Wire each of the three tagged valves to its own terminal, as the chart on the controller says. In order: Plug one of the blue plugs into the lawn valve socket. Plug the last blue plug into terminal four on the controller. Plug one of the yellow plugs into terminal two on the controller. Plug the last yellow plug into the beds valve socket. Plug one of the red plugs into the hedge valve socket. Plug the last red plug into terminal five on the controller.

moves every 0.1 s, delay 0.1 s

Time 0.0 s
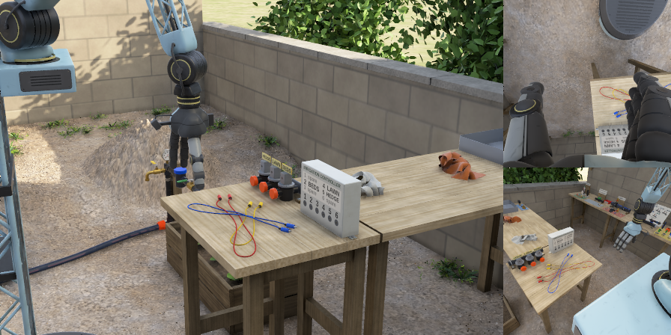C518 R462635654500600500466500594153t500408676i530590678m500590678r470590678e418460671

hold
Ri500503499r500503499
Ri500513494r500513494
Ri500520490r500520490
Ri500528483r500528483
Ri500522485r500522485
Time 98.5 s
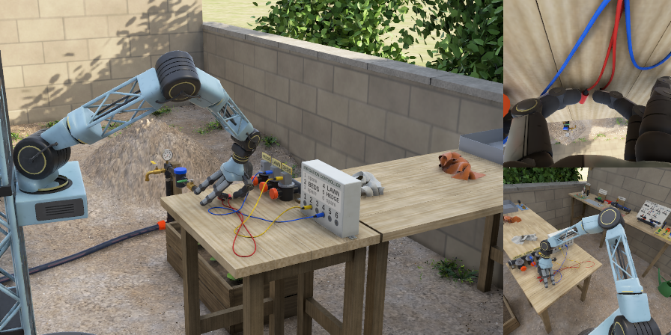C518 R480715809477594526411490456018t500478657i530620661m500519660r470624657e448582710

R499506500
R499505500i500503497
R500506500i500503497m500501501
R500500500t500500501i500503497
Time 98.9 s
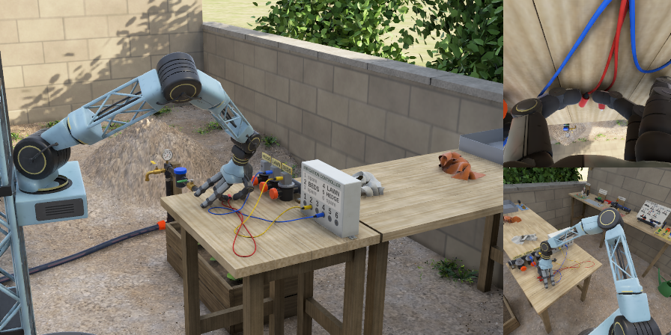C518 R480716809477594526411491456017t500478657i530619662m500518659r470624657e448583710

R499499499i500507494
hold
Ri500508493
Ri500503497
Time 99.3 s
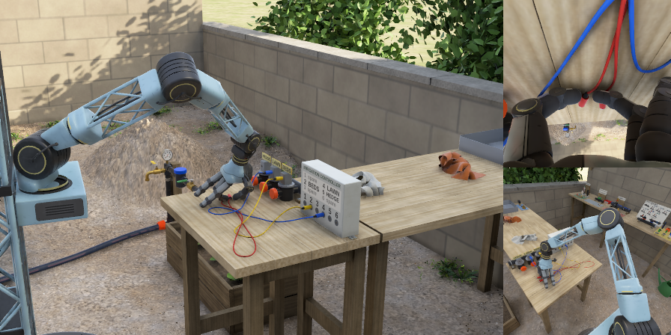C518 R480716809477594526411491456018t500478658i530623658m500519660r470624657e448583710

Rm500501500
Rt500503500m500497500
R500501500t500505500m500495500
hold
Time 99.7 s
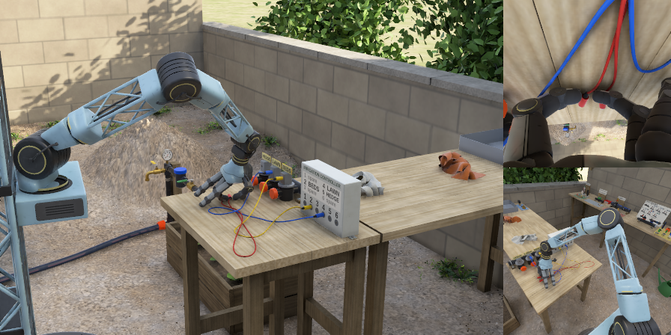C518 R480716809477594526411491456015t500479658i530625657m500518660r470624657e448583710

Rt500504500m500495500
Rt500503501m500495500
Rt500503500m500495500
Rt500504500m500495500
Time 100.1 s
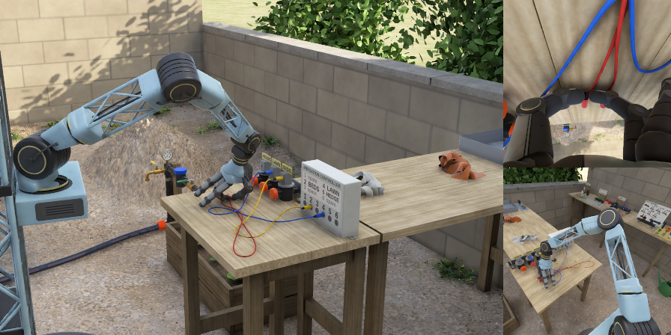C518 R480716809477594526411491456005t500484658i530625657m500512660r470624657e448583710

Rt500499500m500494500
Rt500498500m500494499
Rt500500499m500498499
R500501500t500504499i500497503m500495496r500498502
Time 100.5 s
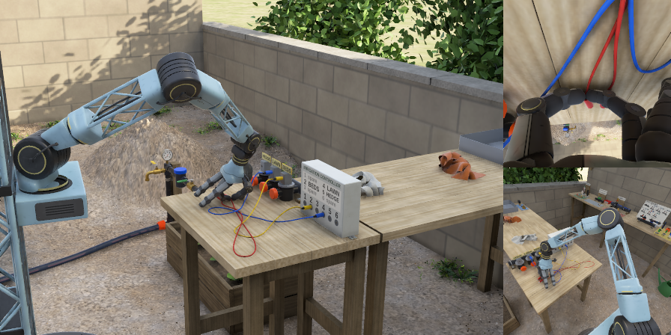C518 R480716809477594526411490456001t500484658i530625657m500509661r470624657e448583710

Rt500506498i500493506m500493495r500496504
Rr500493506
Rt500505498i500492506m500491495r500492506
Rt500504499i500492506m500493496r500492506
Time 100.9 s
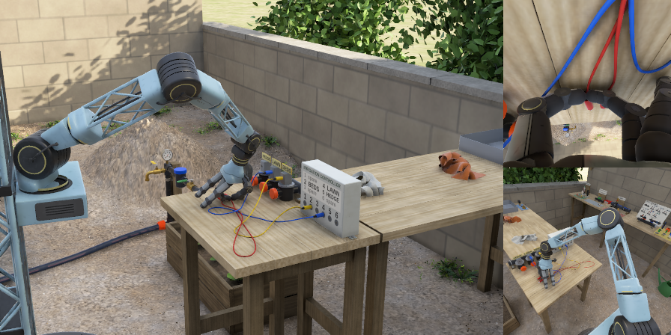C518 R480716809477594526411490456000t500486657i530619661m500509661r470621660e448583710

Rt500502500i500492506m500495497r500492506
R499498500t500503499i500492505m500493496r500492505
R497491499i500492505m500494496r500492505
R494480498500503500500i500492505r500492505
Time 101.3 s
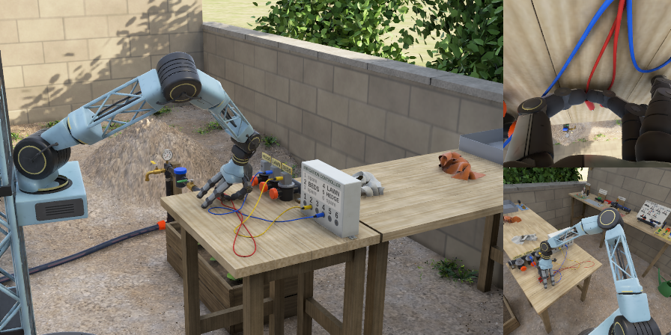C518 R480716809477594526411490456000t500486657i530612667m500509661r470610668e448583710

R492465499499509501500i500492505m500493496
R493456504497516502500i500492504r500494504
R497456511496524504500t500504498i500493504m500492495r500493503
R504463518495531505500t500505498i500493503m500491494r500494503
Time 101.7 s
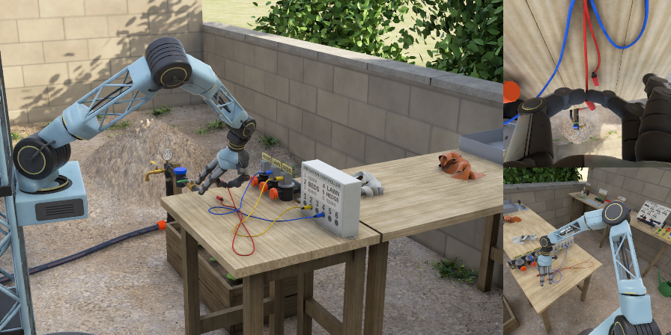C518 R477701809480594527405487473000t500486657i530602673m500509661r470602673e441572709

R510471523495534506500i500495503m500490494r500495502
R514478526496534507500t500506497i500496502m500489493r500497502
R517486527497534508500i500497501
R519491527498535508500i500498501r500498501
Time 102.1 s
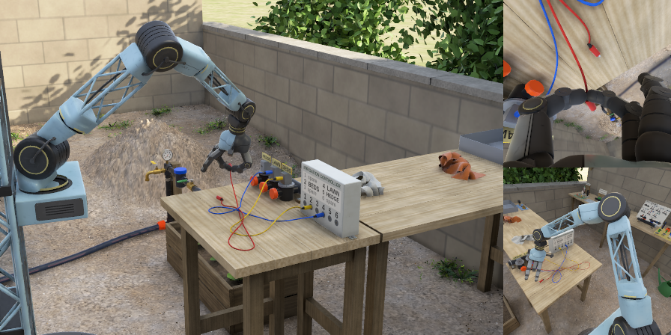C518 R481690818485595529403479516000t500487657i530597675m500508661r470597675e434561720

R520496528499535507500
R520500528500534507500
R521505528501534507500
R520510526502533507500
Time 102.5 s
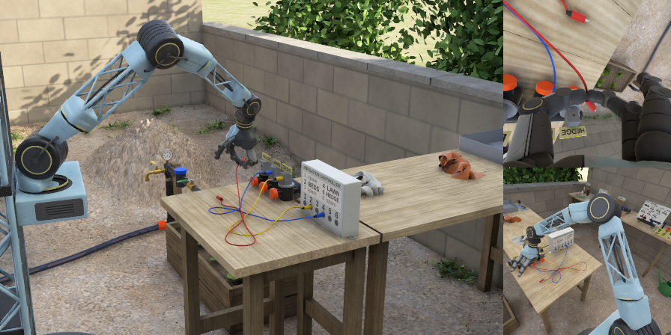C518 R490688832490594534431469566000t500487657i530595676m500508661r470595676e433561732

R515515521503528505500
R511517514502520503500
R506515507501511501500
R503511503501504500500
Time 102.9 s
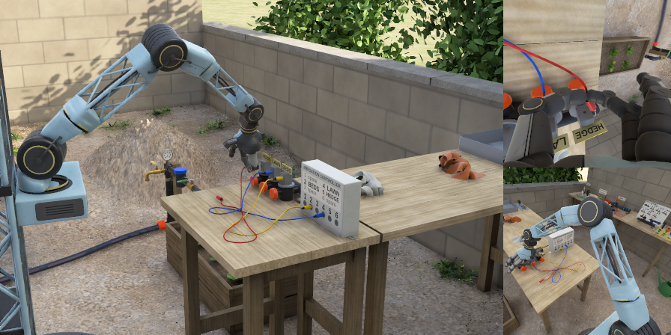C518 R496694840496592538462463585000t500487657i530595676m500508661r470595676e434565741

R500506501t500505498i500499500m500490494
Rt500503499m500493496r500499500
Rt500502499i500502499m500494496r500502499
R500500499i500505498r500505498
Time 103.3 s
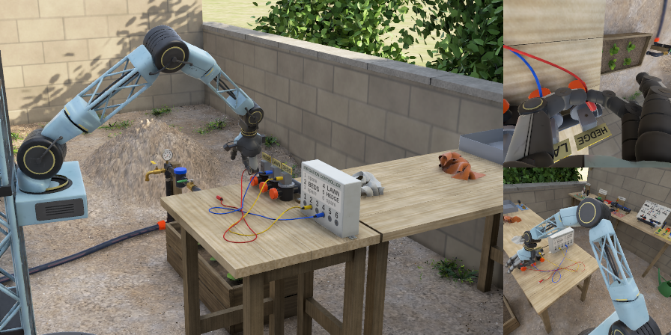C518 R496696841497592539463462585000t500487657i530594676m500508661r470594676e435566742

Ri500506497r500506497
Ri500505497r500505498
hold
R497496499
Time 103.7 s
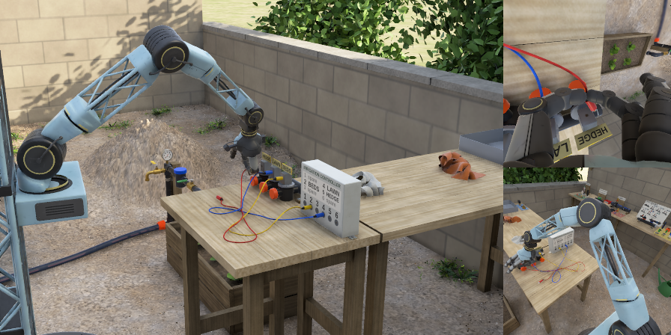C518 R497696840497592539463462585000t500487657i530600673m500508661r470601674e435566742

R494491497499499500500i500502499r500501499
R487496491496494498500
R479508485492489497500
R477524484491487496500t500503499
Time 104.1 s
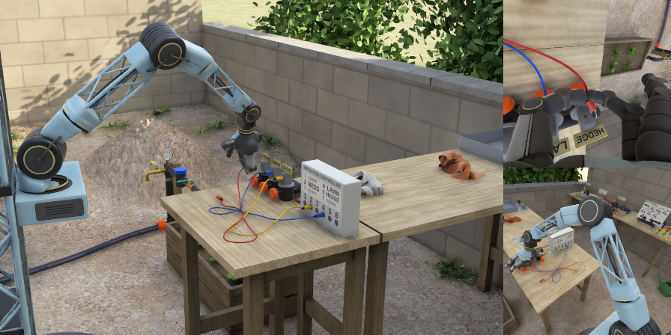C518 R494694838497593537459465584000t500487657i530602672m500508661r470601673e433564741

R480536485491487495500i500499501m500493496r500499501
R485539488492488495500t500504498i500496502m500492495r500496502
R490534491493491496500t500503499i500498501m500494496r500498501
R494524495496494498500i500502499r500503499
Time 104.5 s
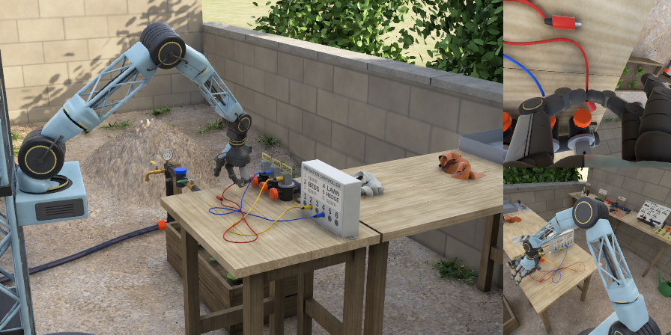C518 R485710832498597524441480578000t500487657i530600674m500508661r470600674e432564747

R497516497i500506497r500506497
R499508499
Ri500502499r500501499
Ri500499501r500499500
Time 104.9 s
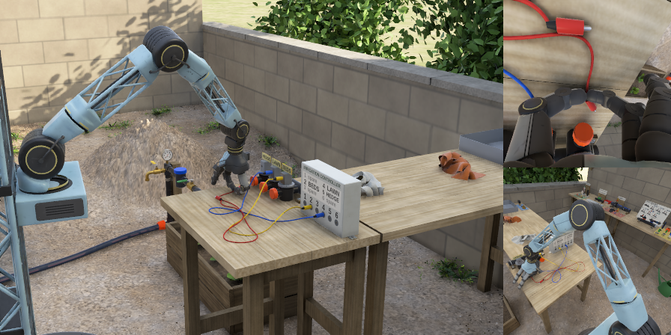C518 R484716830498598521438482576000t500487658i530605671m500509661r470605671e434567750

Rr500498501
hold
Rt500501499i500503498m500497497r500504498
Rt500497500i500513492m500503498r500513492
Rt500493500i500516489m500509499r500518487
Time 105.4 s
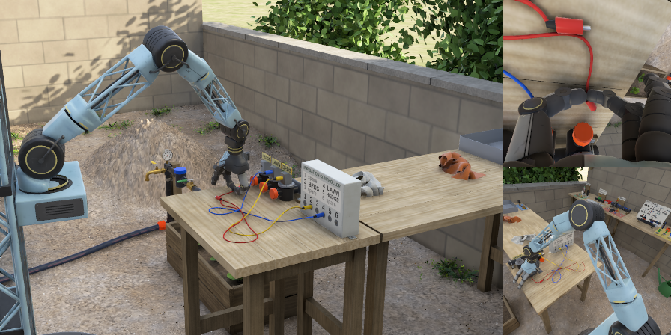C518 R484715830498598521438482576000t500487657i530605671m500509661r470605671e434567750

Rt500493501i500515489m500509500r500516489
Ri500507494m500508500r500511491
Rt500497500i500508493m500503500
Ri500505496m500501500
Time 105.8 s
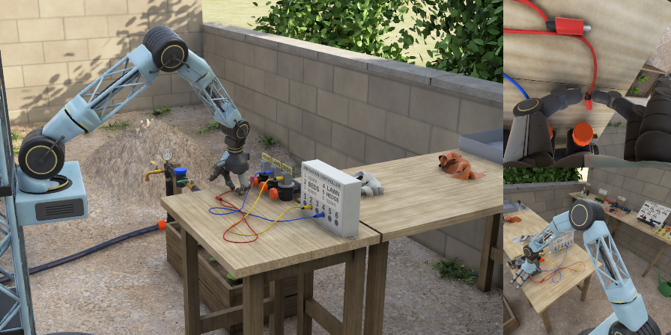C518 R484715830498598521438482576015t500480658i530620661m500518660r470623658e434567750

Ri500505496
Ri500502498
hold
R500499500499496498500
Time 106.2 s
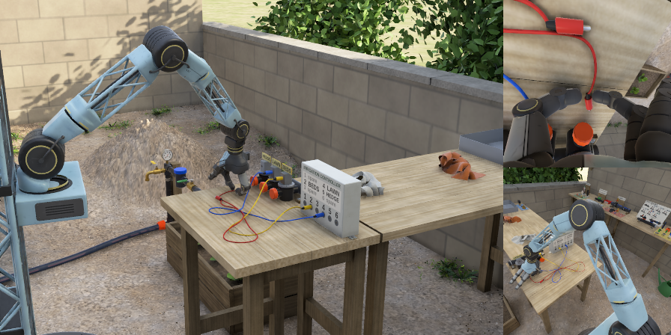C518 R484715830498598521438482576016t500479657i530624657m500519660r470625657e434567750

R499497500499491496500i500502498
R499496500500487496500
R500496500500485496500
R501496501500484495500i500503497
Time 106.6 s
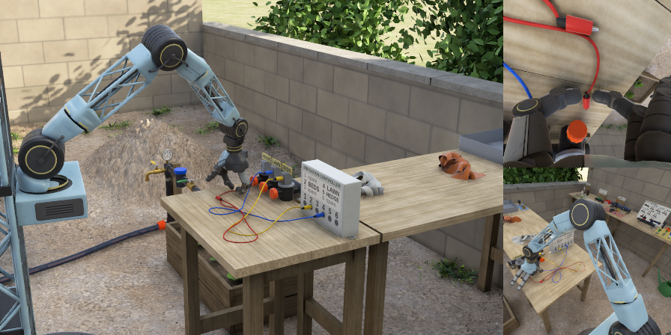C518 R484714830500598521427486567016t500479658i530623659m500519660r470625657e433566749

R500495502500484495500
R501495502501484495500e499498497
R502496502501485495500e500498497
R501498502500490496500e500500498
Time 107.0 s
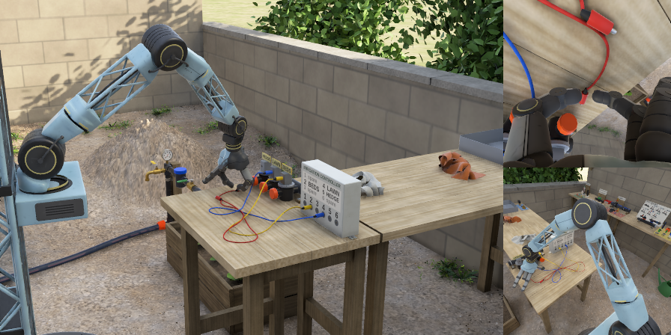C518 R484713831502598521412491547016t500479658i530622659m500519660r470625657e433566747

R500499501
R499500500500499500500
hold
hold
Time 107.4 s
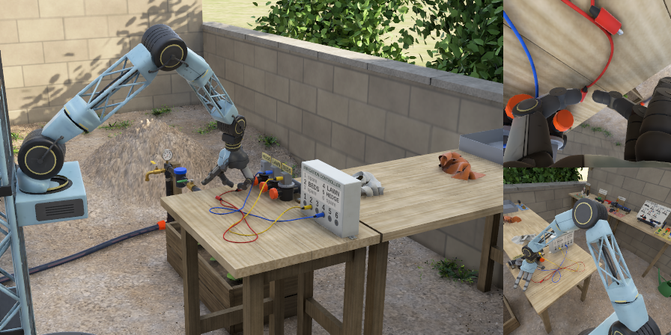C518 R484712831503598521409494541016t500479658i530622659m500519660r470625657e433566747

hold
R500500501500501500500
R501500501500506500500
R501500501500513500500
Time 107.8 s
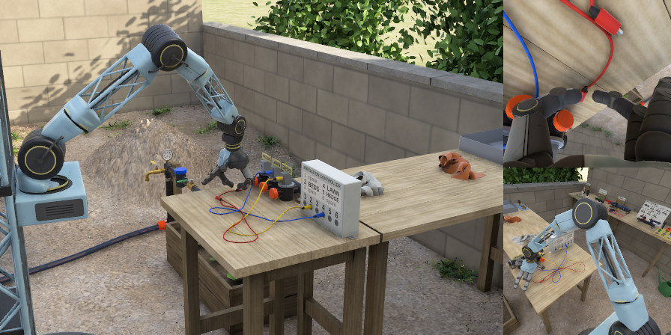C518 R484712832503598522410494543016t500479658i530622659m500519660r470625657e433566747

R501501502500518501500
R501501502500519501500
R501503501500512500500
R500504500
